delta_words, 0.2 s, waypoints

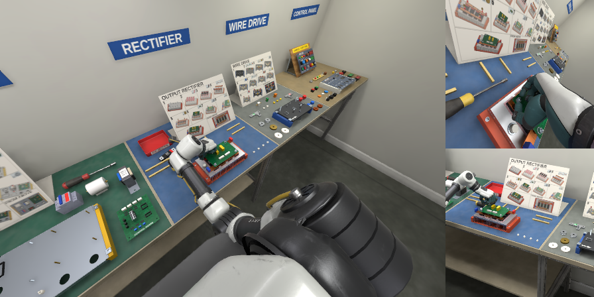R -84 618 513, 3 100 8, 42 -9 90, 7, tips 17 31 107, 18 63 108, 6 44 74, -10 40 66, -21 39 59. Base. Head -39 48. Camera 698, 0 75 67, 100 0 0

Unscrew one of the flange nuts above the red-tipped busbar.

R right 1 cw 1 open 1t500500500i500499500m500500500l500500500 B500500500
